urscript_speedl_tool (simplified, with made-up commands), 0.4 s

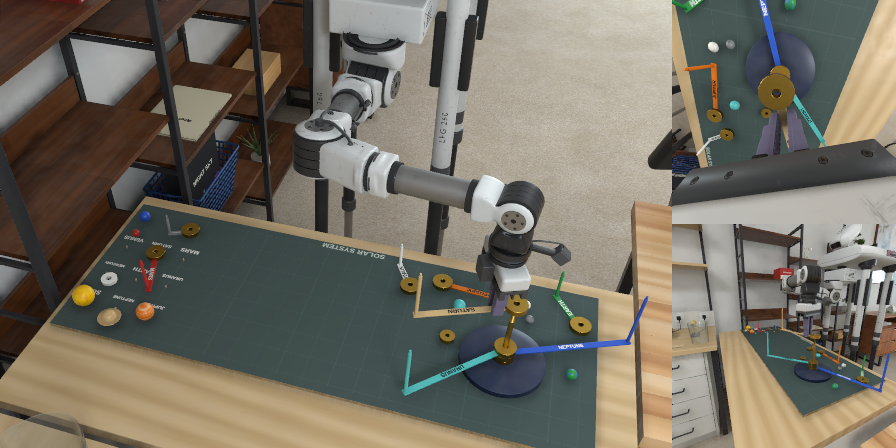R 282 910 812, 0 100 0, 10 0 -99, 11. Base. Camera 1086, 0 66 75, 100 0 0

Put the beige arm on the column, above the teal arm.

speedl(in_tool([0.000, 0.001, 0.049, 0.00, 0.00, 0.00]), a=5)
rq_move(255)
set_base([0.000, 0.000, 0.000])
